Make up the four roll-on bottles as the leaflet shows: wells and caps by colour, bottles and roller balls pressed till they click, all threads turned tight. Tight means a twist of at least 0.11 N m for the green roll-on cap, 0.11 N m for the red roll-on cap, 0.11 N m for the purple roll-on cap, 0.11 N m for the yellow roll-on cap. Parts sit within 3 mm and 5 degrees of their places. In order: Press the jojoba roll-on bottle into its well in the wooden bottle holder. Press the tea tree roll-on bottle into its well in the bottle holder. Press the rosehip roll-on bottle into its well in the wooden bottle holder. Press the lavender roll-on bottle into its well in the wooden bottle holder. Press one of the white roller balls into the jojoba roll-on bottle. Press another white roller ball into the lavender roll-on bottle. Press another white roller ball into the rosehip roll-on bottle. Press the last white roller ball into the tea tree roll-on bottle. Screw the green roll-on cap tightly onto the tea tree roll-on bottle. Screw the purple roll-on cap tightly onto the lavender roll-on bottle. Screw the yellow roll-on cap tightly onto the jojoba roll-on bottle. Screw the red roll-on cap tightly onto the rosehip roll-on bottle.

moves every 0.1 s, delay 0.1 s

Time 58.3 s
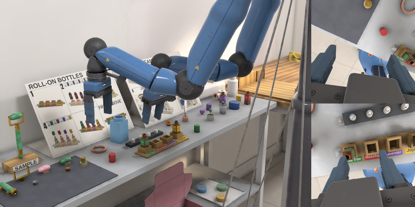C517 R494634632484597515568500573056e582588647 L447617585500600500545500589094e521584566

R539493545499501497500
R539496545498500497500
R539498545498500497500
R539499545499501498500
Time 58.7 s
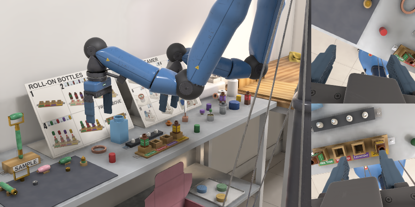C517 R511630651487598512569500573056e598591653 L447617585500600500545500589094e521584566

R539500545499501498500
R539501545499501497500
R539502545499501497500
R539502545498500498500
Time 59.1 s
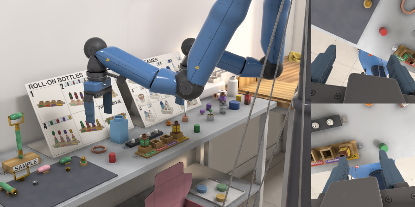C517 R528630671490599510570500572056e611591652 L447617585500600500545500589094e521584566

R539502545499500498500
R539500545499501498500
R539498545499501498500
R539498544499500498500
